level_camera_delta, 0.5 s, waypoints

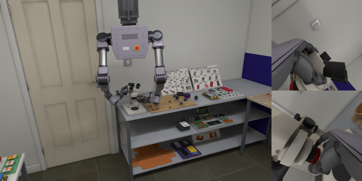R -46 728 1851, -98 0 -17, -17 12 98, 35, tips 14 12 124, 24 81 126, 5 44 65, -12 42 58, -27 39 53. L -81 620 1840, 95 -11 29, 31 18 -93, 74, tips 15 -5 125, 25 -97 127, 5 -91 126, -12 -43 56, -28 -40 51. Base. Camera 1639, -2 33 94, 100 5 0

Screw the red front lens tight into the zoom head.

R500501496499584501501t500499500i500501500m500499508r500498508l500499506 L500500500500500500485t503456492i502512502m499524497r500500500l500500500
